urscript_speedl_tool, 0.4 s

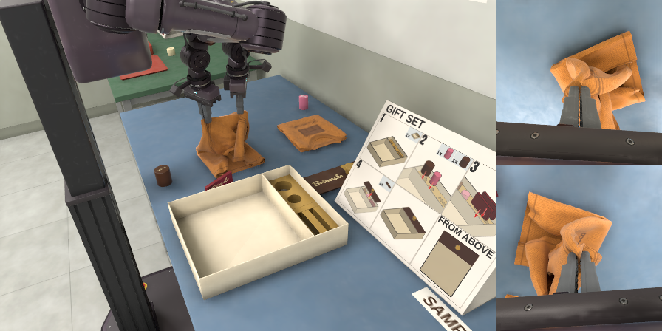R -181 543 1142, 0 99 16, -77 -10 63, 4. L -76 543 1189, -5 99 14, -5 13 -99, 2. Base. Camera 706, -5 54 84, 100 9 0

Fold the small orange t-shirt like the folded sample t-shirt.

speedl(in_tool([0.028, -0.054, 0.057, -0.09, -0.12, 0.02]), a=5) # right
rq_move(249) # right
speedl(in_tool([0.029, 0.054, 0.058, 0.12, -0.07, 0.00]), a=5) # left
rq_move(255) # left
set_base([0.000, 0.000, 0.000])
